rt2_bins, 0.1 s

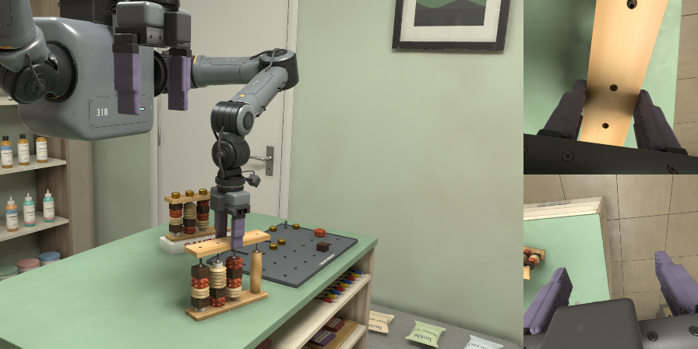R 511 -428 515, 0 0 -100, 0 -100 0, 94. L 380 24 168, 0 0 -100, 91 -41 0, 52. Base. Camera 926 -976 563, -41 89 -20, 90 43 4

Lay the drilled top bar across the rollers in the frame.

0 128 128 128 128 128 128 0 129 128 126 128 128 128 142 128 128 128
